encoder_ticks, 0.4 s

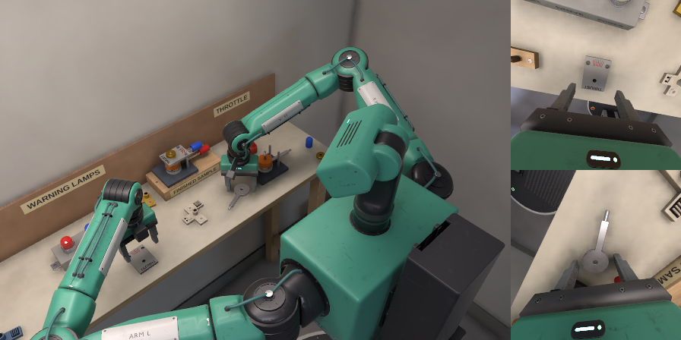R joints 110 22 -116 103 -76 69 118, 546 -55 15, 0 -1 -100, 69 72 -1, 68. L joints 85 63 -77 116 92 -98 55, 514 316 68, 0 -1 -100, 4 -100 1, 76. Torso joints 557. Base. Camera -247 549 1041, 55 -46 -69, -66 -75 -2
3294,2298,728,3221,1188,2833,3391,68,3017,2761,1167,3362,3089,938,2677,76,557,0,0,2048

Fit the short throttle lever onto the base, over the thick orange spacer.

3293,2300,728,3225,1184,2827,3393,28,3017,2761,1167,3362,3089,938,2677,76,557,0,0,2048
